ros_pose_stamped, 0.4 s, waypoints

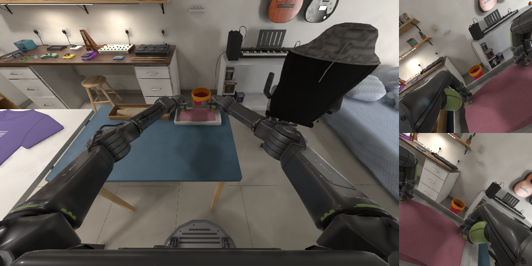R 760 -75 811, 31 16 -94, 94 6 33, 0, tips 15 39 125, 21 53 126, 3 50 126, -12 47 122, -28 49 109. L 759 98 811, 32 -16 -93, -94 7 -33, 0, tips 16 -37 126, 22 -51 126, 4 -52 126, -13 -47 122, -27 -48 109. Base. Head 0 49. Camera 103 0 1332, 66 0 -75, 0 -100 0
right_pose: {position: {x: 0.7601, y: -0.0754, z: 0.8112}, orientation: {x: 0.666, y: 0.725, z: 0.167, w: 0.063}}
right_gripper: {position: 0.0000}
right_thumb: {thumb_x: 0.0147, thumb_y: 0.0394, thumb_z: 0.1252}
right_index: {index_x: 0.0210, index_y: 0.0525, index_z: 0.1261}
right_middle: {middle_x: 0.0035, middle_y: 0.0496, middle_z: 0.1256}
right_ring: {ring_x: -0.0120, ring_y: 0.0466, ring_z: 0.1220}
right_little: {little_x: -0.0280, little_y: 0.0486, little_z: 0.1094}
left_pose: {position: {x: 0.7586, y: 0.0978, z: 0.8115}, orientation: {x: -0.659, y: 0.730, z: -0.169, w: 0.065}}
left_gripper: {position: 0.0000}
left_thumb: {thumb_x: 0.0158, thumb_y: -0.0374, thumb_z: 0.1259}
left_index: {index_x: 0.0219, index_y: -0.0510, index_z: 0.1259}
left_middle: {middle_x: 0.0045, middle_y: -0.0516, middle_z: 0.1258}
left_ring: {ring_x: -0.0127, ring_y: -0.0468, ring_z: 0.1215}
left_little: {little_x: -0.0271, little_y: -0.0485, little_z: 0.1091}
base: {forward: 0.0000, left: 0.0000, turn_left: 0.000}
head: {pan: 0.002, tilt: 0.850}

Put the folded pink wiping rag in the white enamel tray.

right_pose: {position: {x: 0.7644, y: -0.0763, z: 0.8088}, orientation: {x: 0.667, y: 0.721, z: 0.172, w: 0.070}}
right_thumb: {thumb_x: 0.0168, thumb_y: 0.0554, thumb_z: 0.1192}
right_index: {index_x: 0.0200, index_y: 0.0406, index_z: 0.1222}
right_middle: {middle_x: 0.0042, middle_y: 0.0446, middle_z: 0.1230}
right_ring: {ring_x: -0.0120, ring_y: 0.0465, ring_z: 0.1220}
right_little: {little_x: -0.0276, little_y: 0.0493, little_z: 0.1094}
left_pose: {position: {x: 0.7634, y: 0.0977, z: 0.8081}, orientation: {x: -0.659, y: 0.729, z: -0.172, w: 0.070}}
left_thumb: {thumb_x: 0.0163, thumb_y: -0.0576, thumb_z: 0.1187}
left_index: {index_x: 0.0203, index_y: -0.0406, index_z: 0.1221}
left_middle: {middle_x: 0.0047, middle_y: -0.0464, middle_z: 0.1231}
left_little: {little_x: -0.0275, little_y: -0.0492, little_z: 0.1091}
base: {forward: 0.0000, left: 0.0002, turn_left: 0.000}
